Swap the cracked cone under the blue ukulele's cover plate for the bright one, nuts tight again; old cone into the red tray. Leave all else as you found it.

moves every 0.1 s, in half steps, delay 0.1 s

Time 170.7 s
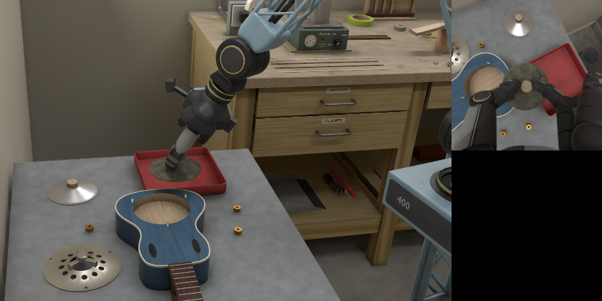C528 R487666555456588517529496595020t500477676i530616665m500520678r470608670e585515515

R518534607502536501500
R516532593502530501500r500499500
R513528575503524503500
R509524543502514501500
R504516515
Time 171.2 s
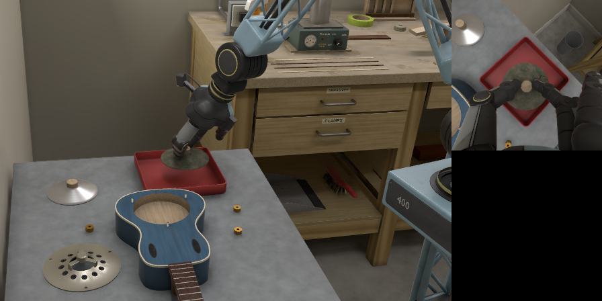C528 R492674581462588530555496584020t500477676i530616665m500520678r470608669e575520520

R500508500
hold
hold
R500500500
hold
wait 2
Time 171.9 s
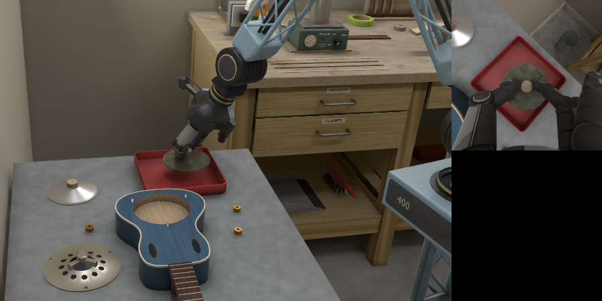C528 R492676583462587531557495582020t500477676i530616665m500520678r470608669e572521521

R499506498
R499514496
R499526496
R499532496
R499534498
R499528498
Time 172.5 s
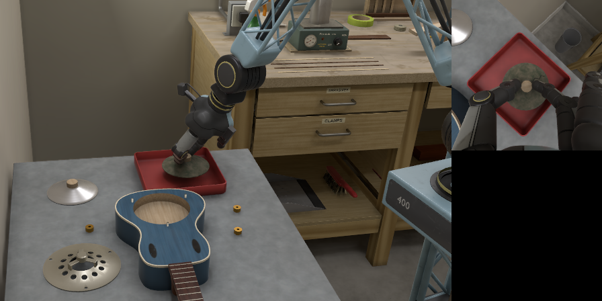C528 R492681583463587531557495582020t500477676i530616665m500520678r470608669e569523523

R500520500
R500514500
hold
hold
hold
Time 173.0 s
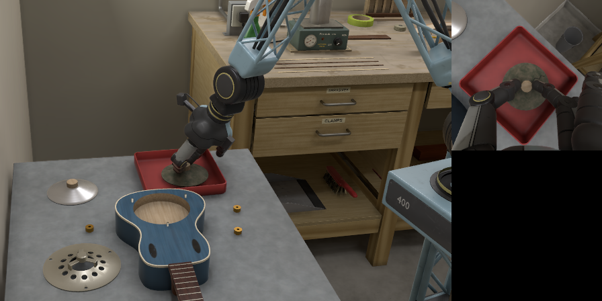C528 R492686582463587531557495582020t500477676i530616665m500520678r470608669e566526527

hold
hold
R500502500
R500506500
R500506500
R500504500
